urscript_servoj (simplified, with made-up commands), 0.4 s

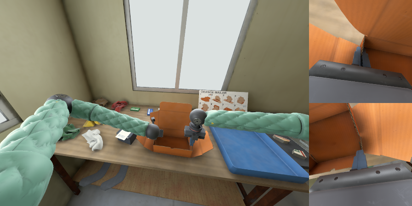R joints 92 39 -103 118 -95 79 -104, 649 -82 86, 1 0 -100, 6 -100 0, 0. L joints 88 47 -112 127 29 -74 -80, 713 164 48, 68 5 -73, 7 -100 1, 3. Torso joints 639. Base. Camera 149 24 626, 85 23 -48, 26 -96 0
right: servoj([1.6120, 0.6833, -1.8001, 2.0662, -1.6556, 1.3738, -1.8145])
right: rq_move(255)
left: servoj([1.5428, 0.8285, -1.9493, 2.2118, 0.5144, -1.2989, -1.4016])
left: rq_move(249)
set_torso([0.639])
set_base([0.000, 0.000, 0.0000])

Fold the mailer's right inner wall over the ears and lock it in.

right: servoj([1.6865, 0.7535, -1.7552, 2.0753, -1.5580, 1.4349, -1.8978])
right: rq_move(254)
left: servoj([1.5302, 0.8246, -1.9570, 2.2063, 0.5095, -1.3043, -1.3921])
left: rq_move(255)
set_torso([0.640])
set_base([0.000, 0.000, 0.0002])
